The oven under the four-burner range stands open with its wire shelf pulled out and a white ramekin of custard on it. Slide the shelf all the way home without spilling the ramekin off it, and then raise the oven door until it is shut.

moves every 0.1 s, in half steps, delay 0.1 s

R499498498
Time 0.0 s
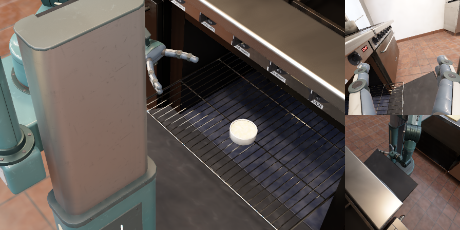C547 R506732503568507427428521434106t500437622i510562623m490562623e465672533

R499500498
R499506498e500508500
R499514498e500514500
R499520498e500520500
R499526498e500526500
R499532498e500534500
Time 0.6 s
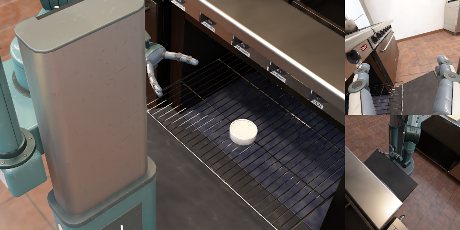C547 R506736503568507427428521434106t500437622i510562623m490562623e465677533

R499538498e500540500
R499544498e499546498
R499552498e499552496
R499548498e499550498
R499542498e500542500
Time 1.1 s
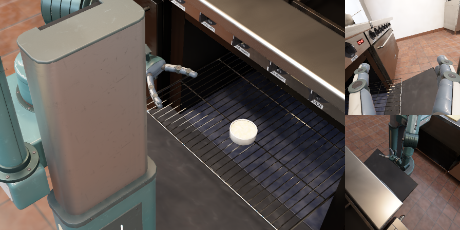C547 R506748503568507427428521434106t500437622i510562623m490562623e464690532

R499540498e500540500
R499540498e500540500
R499540498e500540500
R499540498e500540500
R499542498e502542499
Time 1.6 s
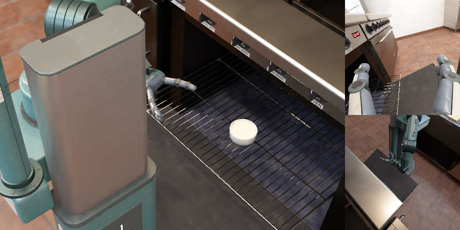C547 R506760503568507427428521434106t500437622i510562623m490562623e464701532

R499540498e501540502
R501540497e501540502
R499542498e500542500
R499544498e499546498
R499542498e499542498
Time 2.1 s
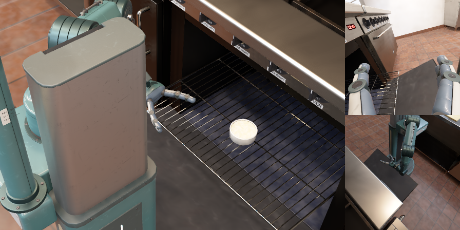C547 R506773503568507427428521434106t500437622i510562623m490562623e464713532

R499538498e500540500
R499538498e500538500
R499538498e500538500
R499538498e500538500
R499538498e500538500
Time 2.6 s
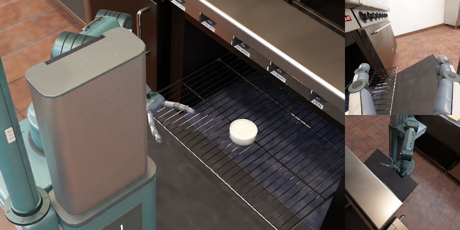C547 R506783503568507427428521434106t500437622i510562623m490562623e464724532

R499538498e500538500
R499536498e501538502
R500540500e501540502
R500542500e500544500
R499542498e500542500
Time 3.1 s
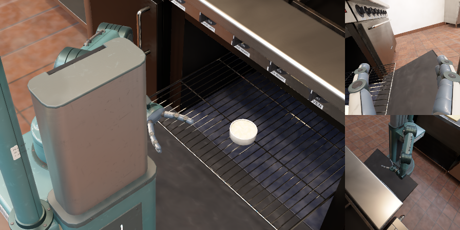C547 R506795503568507427428521434106t500437622i510562623m490562623e464735532

R499542498e500542500
R499544498e500544500
R499544498e500546500
R499544498e500544500
R499542498e500542500
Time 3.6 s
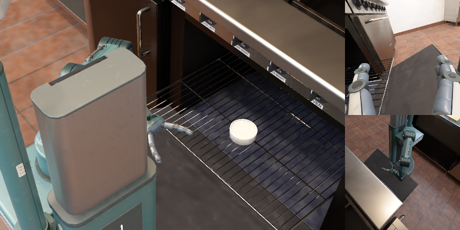C547 R506806503568507427428521434106t500437622i510562623m490562623e464747532

R500542500e500542500
R500542500e500544500
R499542498e500542500
R499540498e500540500
R499536498e501536502
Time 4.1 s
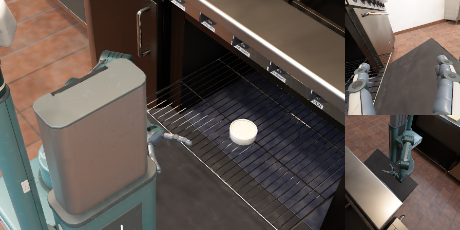C547 R506818503568507427428521434106t500437622i510562623m490562623e464759532

R499530498e501530504
R499524498e501524504
R500516500e501518502
R500510500
hold
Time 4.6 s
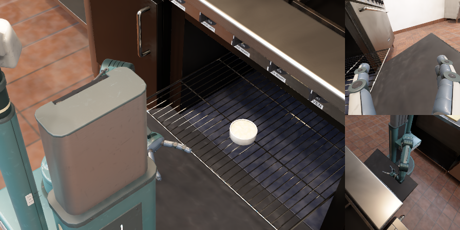C547 R506825503568507427428521434106t500437622i510562623m490562623e464764533

hold
hold
R516496503510494511500t500501500i500499500m500499500
R532490506522486520500t500510500i500490500m500490500
R536486507525484523500t500512500i500488500m500488500
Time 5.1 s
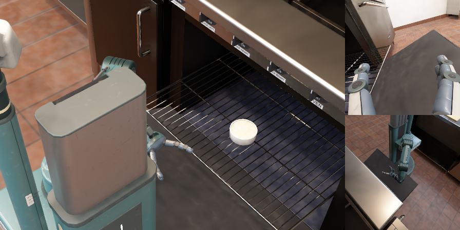C547 R511824504571521433430521432100t500442623i510557624m490557624e467757534

R534484507523482524500t500511499i500489499m500489499
R532480506521480525500t500508499i500490499m500490499
R529476505518478523500t500506500i500489500m500489500
R525472506518476521500t500506500i500488500m500488500
R523470507518474521500t500506500i500488500m500488500
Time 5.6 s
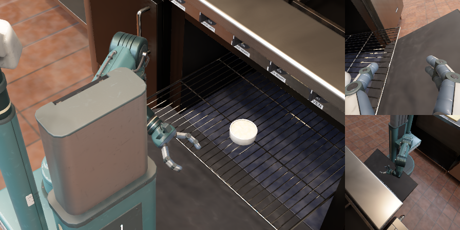C547 R518819507575546452439520423074t500453622i510541623m490541623e475736532

R523470505515474518500t500507500i500488500m500488500
R520470504514472516500t500508500i500489500m500489500
R516470505513472515500t500508500i500495500m500495500
R514470504513474513500t500509500i500495500m500495500
R511472502510478509500t500508500
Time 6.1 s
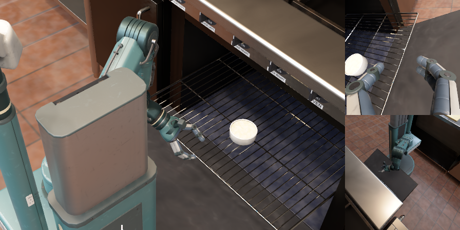C547 R524810509575563481459523412048t500466622i510528623m490528623e482719523

R509476501509480508500t500501500i500499500m500499500
R504486501506488504500t500507499i500493499m500493499
Rt500503500i500499500m500499500
Rt500506499i500496499m500496499
Rt500502500i500502500m500502500
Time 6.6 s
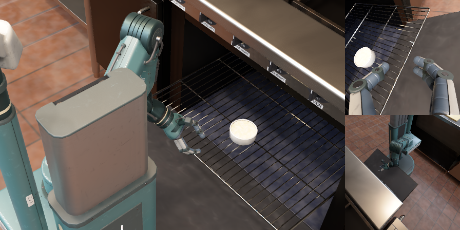C547 R525808509575566488464525410037t500472622i510524623m490524623e484714519

hold
R500506500e497506499
R498516501e497516499
R499526498e500528500
R497536499e501538502
R499546498e503548503
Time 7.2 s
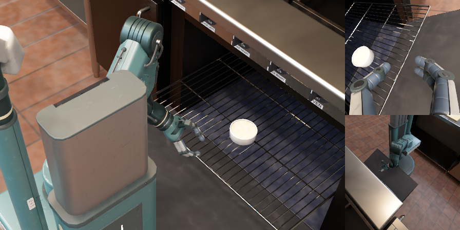C547 R525814509575566488464525410039t500473622i510526623m490526623e484720519

R500550500e503552503
R500548500e501550502
R498544501e500544500
R499544498e500544500
R497540499e500540500
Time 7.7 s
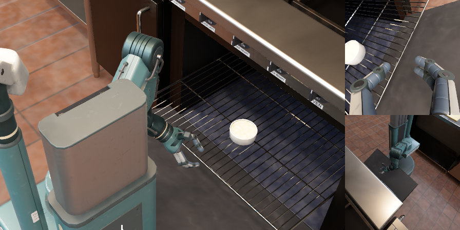C547 R525826509575566488464525410039t500473622i510526623m490526623e484733520

R499538498e502540499
R498540501e500540500
R500542500e500542500
R500540500e500542500
R499540498e500540500
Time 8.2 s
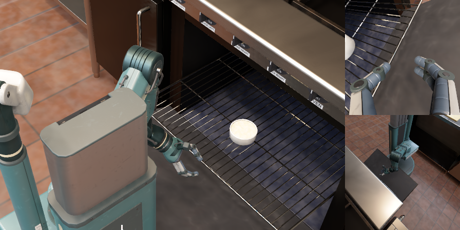C547 R525838509575566488464525410039t500473622i510526623m490526623e484744520

R499538498e500540500
R500534500e499534498
R498536501e500538500
R497540499e500540500
R500540500e499542498
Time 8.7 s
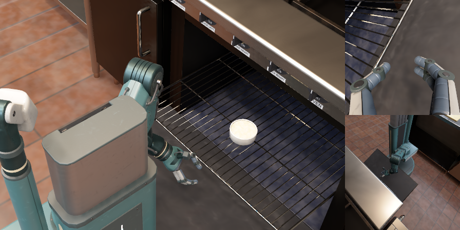C547 R525848509575566488464525410039t500473622i510526623m490526623e484755520

R500536500e499536496
R500526500e497528492
R499514498e498516494
R499504498
hold
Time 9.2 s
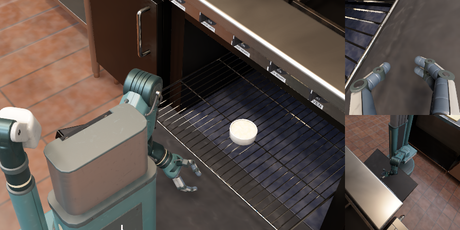C547 R525855509575566488464525410039t500473622i510526623m490526623e484761519

hold
hold
R513496513
R526492527
R532492532500498500500
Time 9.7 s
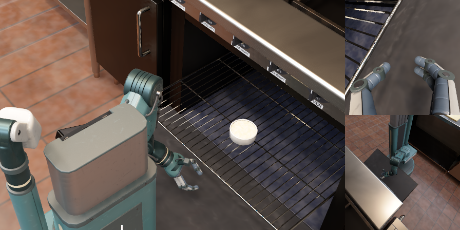C547 R528855513575566488464524410039t500473622i510526623m490526623e485760518

R534494533500496500500
R539496535502494499500
R544498538502492499500t500496501
R549498540502492499500t500494501
R553498545502490499500t500493501
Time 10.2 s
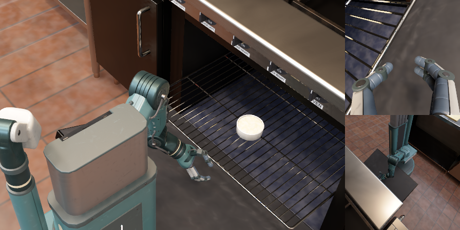C547 R538854521575566493469525408035t500477621i510526623m490526623e489761515

R560498552500488500500t500492501
R565498554500488500500t500491501
R568498557502488499500t500491501
R568496559502486499500t500491501
R567496560501486497500t500491501
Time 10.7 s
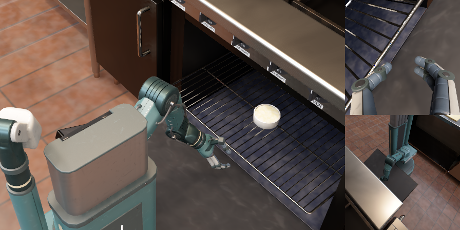C547 R556854536575566501480524405037t500474622i510526623m490526623e496766514

R565496556501488497500t500491501
R560498552500488500500
R554498547500490500500
R548496541502490499500
R540496537502492499500
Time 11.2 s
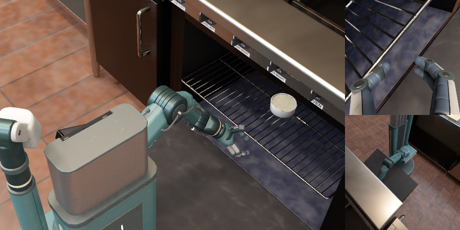C547 R571854549575566508489524404041t500471623i510526623m490526623e502775515

R534496531502494499500
R530498528502494499500
R525498523t500495500
R522498520500496500500
R518498517t500496500
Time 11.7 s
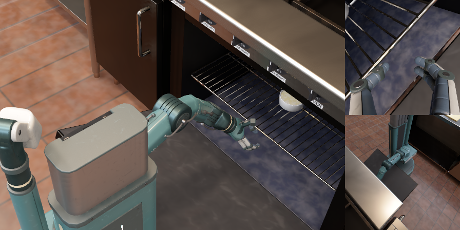C547 R579854555574566512494524403040t500471622i510526623m490526623e505783515

R515498514
R514500510
Rt500485502
R499502498500500500500t500483504i500499500m500499500
R501502497t500480504
